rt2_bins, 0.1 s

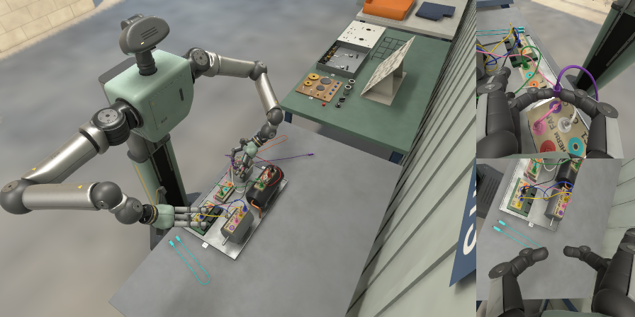R 431 -321 325, 24 52 -82, 81 36 47, 22, tips 0 -20 129, 23 103 129, 0 19 131, -23 102 129. L 321 127 116, -42 -74 -53, -87 50 -2, 6, tips 0 14 129, 23 -77 146, 0 -10 130, -23 -78 146. Base. Camera 905 -640 1247, -38 54 -75, 84 55 -4

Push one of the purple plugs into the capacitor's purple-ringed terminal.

0 128 128 128 128 128 128 211 128 128 128 128 128 128 128 128 128 128 128 128 129 130 127 128 128 128 255 128 125 126 128 127 127 128 132 125 128 127 127 128 128 128
